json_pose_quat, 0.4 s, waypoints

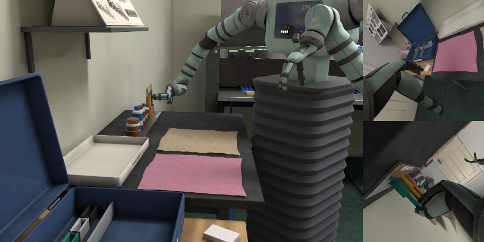R 298 -604 88, 95 -30 -1, 30 95 -4, 7, tips 12 29 104, 17 49 105, 3 48 106. L 382 202 258, 0 0 -100, -100 0 0, 81, tips 13 10 103, 18 -89 104, 3 -90 105. Base. Camera 1230 736 413, -62 -74 -26, -77 64 0
{"right": {"position": [0.298, -0.604, 0.088], "rotation": [0.695, 0.093, 0.703, -0.119], "gripper": 0.007, "thumb": [0.012, 0.029, 0.104], "index": [0.017, 0.049, 0.105], "middle": [0.003, 0.048, 0.106]}, "left": {"position": [0.382, 0.202, 0.258], "rotation": [0.001, 0.707, -0.707, -0.001], "gripper": 0.081, "thumb": [0.013, 0.010, 0.103], "index": [0.018, -0.089, 0.104], "middle": [0.003, -0.090, 0.105]}, "base": [0.000, 0.000, 0.000]}

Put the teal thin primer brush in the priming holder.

{"right": {"position": [0.298, -0.605, 0.087], "gripper": 0.013, "thumb": [0.012, 0.026, 0.104], "index": [0.017, 0.052, 0.105], "middle": [0.003, 0.052, 0.106]}, "left": {"rotation": [0.001, 0.707, -0.707, 0.000]}}
